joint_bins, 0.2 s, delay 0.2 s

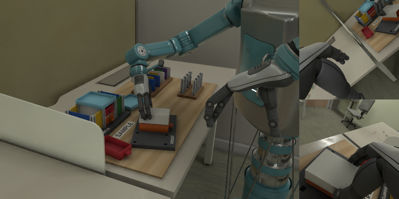R joints 53 31 -56 85 89 -67 -37, 459 -80 836, -24 13 -96, 24 97 7, 62, tips 15 8 125, 21 85 125, 4 85 125. L joints 52 119 -52 139 106 -36 -8, 329 362 1022, 0 0 -100, -87 50 0, 96, tips 15 12 123, 21 -106 124, 4 -106 125. Torso joints 296. Base. Camera 561 808 1278, -11 -91 -40, -99 11 2

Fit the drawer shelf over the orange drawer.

130 125 124 126 122 127 133 126 128 128 128 128 128 128 128 128 128 128 128 128 128 128 128 128 255 128 128 128 128 128 128 128 128 128 128 128 128 128
